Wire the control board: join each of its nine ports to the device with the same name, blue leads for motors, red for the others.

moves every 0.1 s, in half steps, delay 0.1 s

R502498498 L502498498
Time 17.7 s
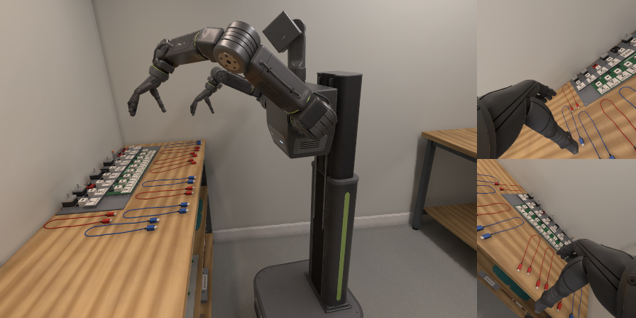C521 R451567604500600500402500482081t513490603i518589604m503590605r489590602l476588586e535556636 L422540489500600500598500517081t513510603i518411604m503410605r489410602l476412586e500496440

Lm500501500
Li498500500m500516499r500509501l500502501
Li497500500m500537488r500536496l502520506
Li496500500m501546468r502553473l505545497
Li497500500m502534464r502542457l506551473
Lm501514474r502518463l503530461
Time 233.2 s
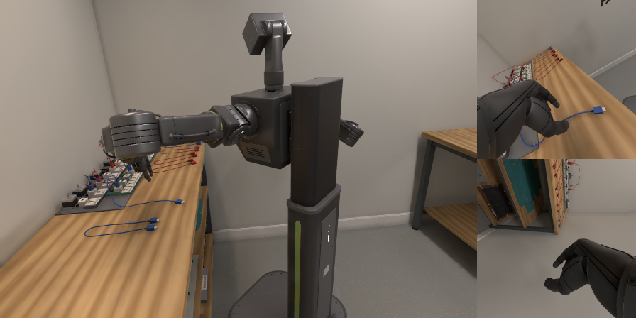C521 R556596644499570572400496503014t513521604i513557605m505537562r492534555l482533550e619592558 L416597481527596505511502401017t513481604i513440605m505463562r492467555l482467550e444536397

L537504445503506448500
L535504447502506450500
L533504451504506454500
L529504458502506462500
L524502465501504470500
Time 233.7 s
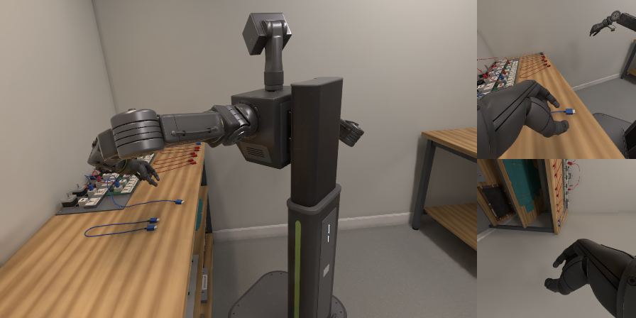C521 R556596644499570572400496503014t513521604i513557605m505537562r492534555l482533550e619592558 L425597470561579505507501400017t513481604i513440605m505463562r492467555l482467550e445536396

L516502478499504480500
L508500487500502490500
hold
hold
hold
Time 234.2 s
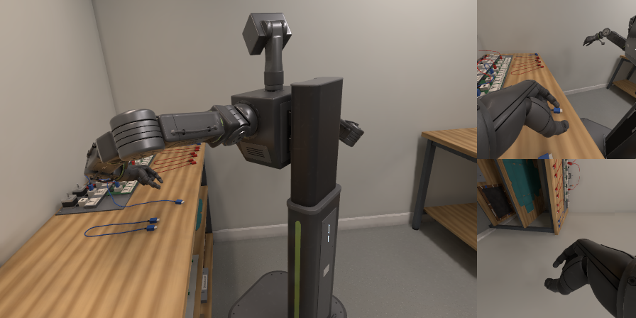C521 R556596644499570572400496503014t513521604i513557605m505537562r492534555l482533550e619592558 L427597466569572504506501400017t513481604i513440605m505463562r492467555l482467550e445536396

B500500499
B496502490
B490506473
B484510454
B480514441
B478515436
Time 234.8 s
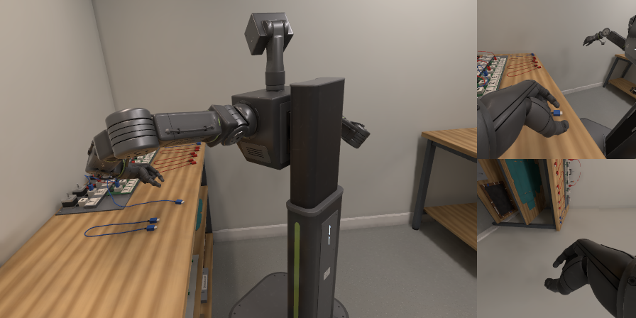C521 R568596639504570571401496510014t513521604i513557605m505537562r492534555l482533550e625592549 L427597471570572499499501400017t513481604i513440605m505463562r492467555l482467550e440536399

B479514439
B483511451
B489507468
B495504484
B496505485
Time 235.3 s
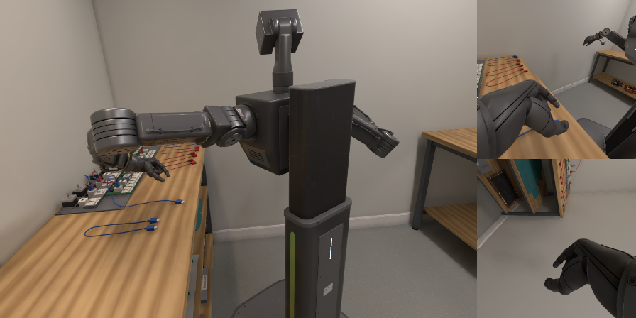C521 R599595619517570570404495528014t513521604i513557605m505537562r492534555l482533550e638592520 L429597479568572487480501402017t513481604i513440605m505463562r492467555l482467550e428536407

B493512470
B488519451
B485525439
B484526437
B485524442
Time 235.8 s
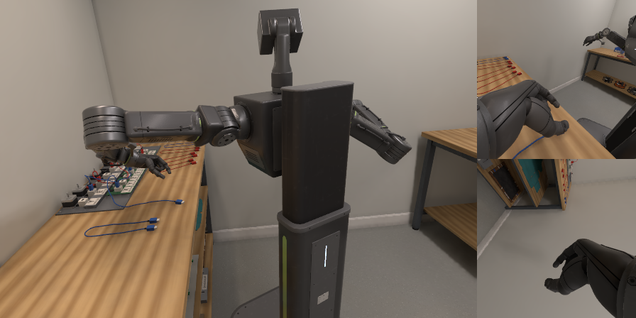C521 R614596603526570567408496540014t513521604i513557605m505537562r492534555l482533550e640592500 L428597487566572478468501405017t513481604i513440605m505463562r492467555l482467550e418536415

B488519454
L503500505 B493511471
hold
hold
hold
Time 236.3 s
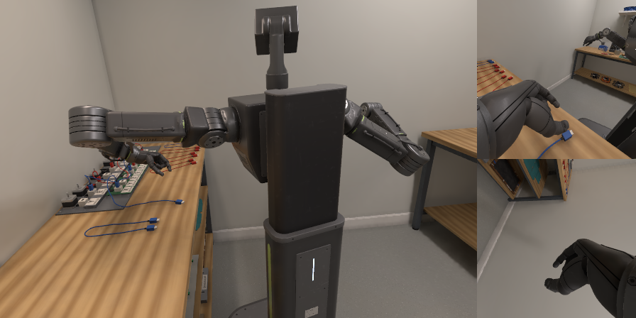C521 R627595582535569563415496552014t513521604i513557605m505537562r492534555l482533550e639592477 L426597493562572469455501411017t513481604i513440605m505463562r492467555l482467550e407536424

hold
hold
L498532498
L498564502
L497592504
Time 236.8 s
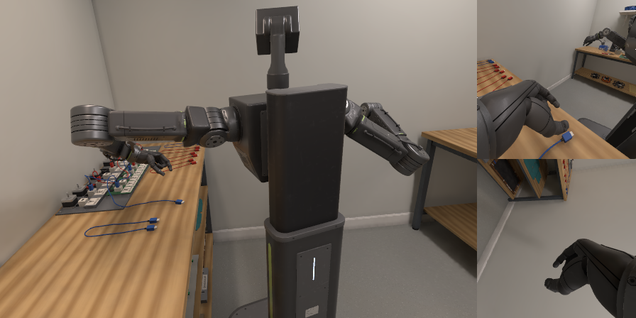C521 R627596583535570563415496552014t513521604i513557605m505537562r492534555l482533550e639592477 L427598493562572469455501411017t513481604i513440605m505463562r492467555l482467550e407537424

L497600504
L498594502
L498578500
L500550500500500502500
hold
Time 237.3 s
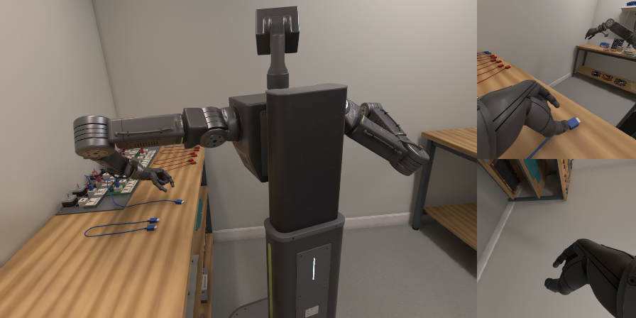C521 R627596583535570563415496552014t513521604i513557605m505537562r492534555l482533550e639592477 L426616494563571469455501411017t513481604i513440605m505463562r492467555l482467550e404545430

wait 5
L500500500
hold
hold
hold
L505502497504496501500
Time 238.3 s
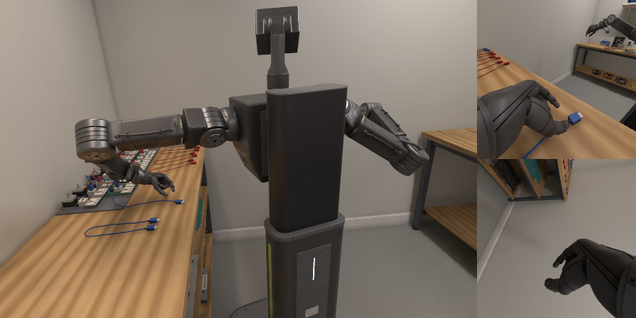C521 R627596583535570563415496552014t513521604i513557605m505537562r492534555l482533550e639592477 L426619494562572469455500411017t513481604i513440605m505463562r492467555l482467550e403547431

L508504491510490504500
L512506488513486506500
L513508484513482506500
L513508484513482506500
L513510484513482506500
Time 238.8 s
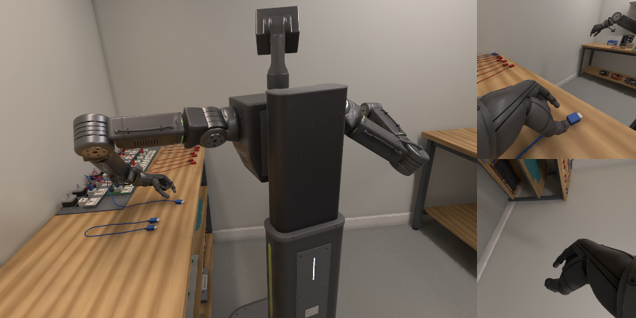C521 R627596583535570563415496552014t513521604i513557605m505537562r492534555l482533550e639592477 L428621493562575478462505408017t513481604i513440605m505463562r492467555l482467550e404544428

L513514484513482506500e513484474
L517518485513484506500e513498470
L522524488510488504500e511510473
L524526492
L519522495
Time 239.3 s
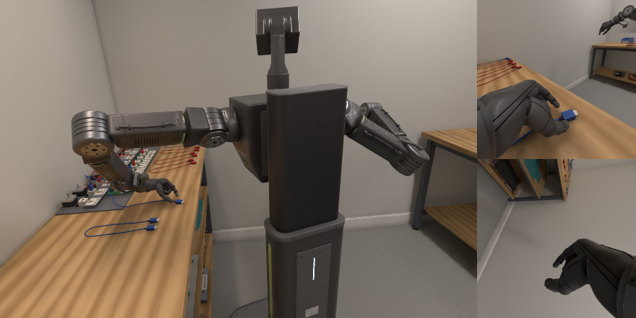C521 R627596583535570563415496552014t513521604i513557605m505537562r492534555l482533550e639592477 L431624491561579492472512405017t513481604i513440605m505463562r492467555l482467550e407541423

hold
L506506501
hold
L502500500
hold
hold
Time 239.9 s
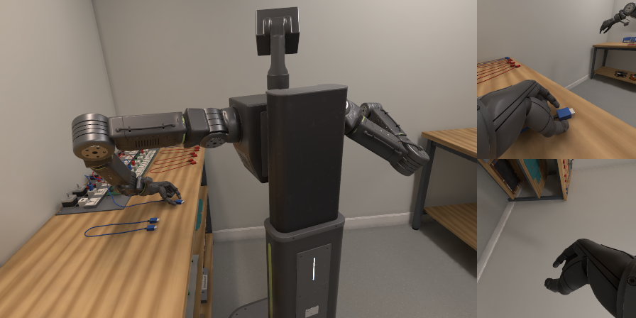C521 R627596583535570563415496552014t513521604i513557605m505537562r492534555l482533550e639592478 L433626491561579492472512405017t513481604i513440605m505463562r492467555l482467550e406543423

L500502500490502496500t500496500i500505500
L502504502481504491500
L501506504476506488500t500496500i500505500
L501506504477506490500t500497500i500505500
L502506502483504493500t500497500i500505500
Lt499497500i500505500
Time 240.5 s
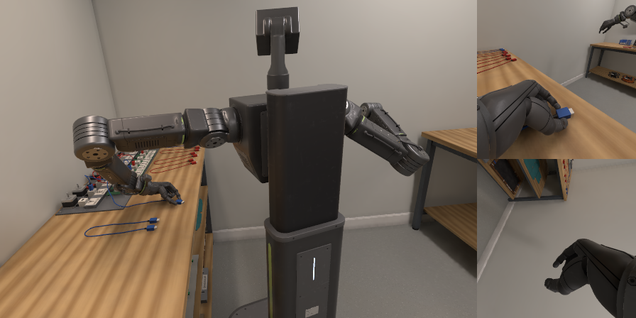C521 R627596583535570563415496552014t513521604i513557605m505537562r492534555l482533550e639592477 L433627491565574482470503405009t513476604i513446605m505463562r492467555l482467550e405545426

Lt499500500i500502499
L500498498t500495499i501506498m500500499l500500499
L500478498t501490497i502510496m500500497r500500498l500500498
L500454498l501500498
L502436498t500493498i501507498m500500497r500500497l501500498
